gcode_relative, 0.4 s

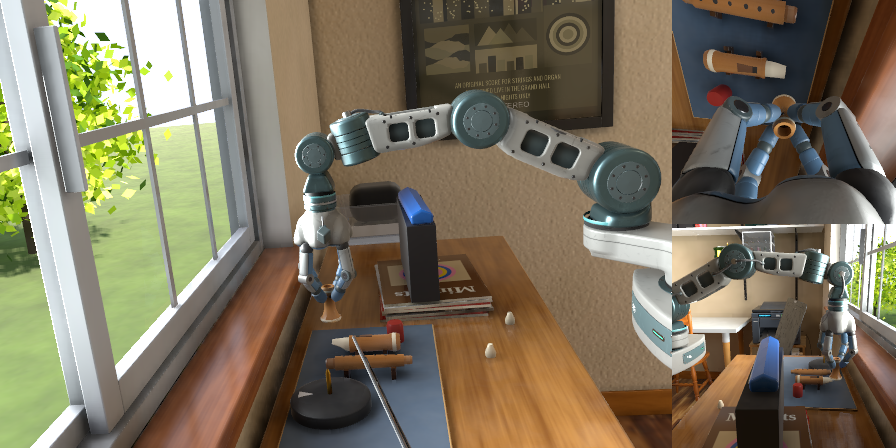R 697 -99 123, 1 0 -100, 81 -58 0, 20, tips 0 -19 157, 19 0 157, 0 20 158, -20 0 158. Base. Camera 524 1025 536, 13 -96 -24, -99 -11 -9

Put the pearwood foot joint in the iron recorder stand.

G91 G1 X-7.7 Y79.4 Z27.0 A-0.2 B-0.1 C20.7 S5.3
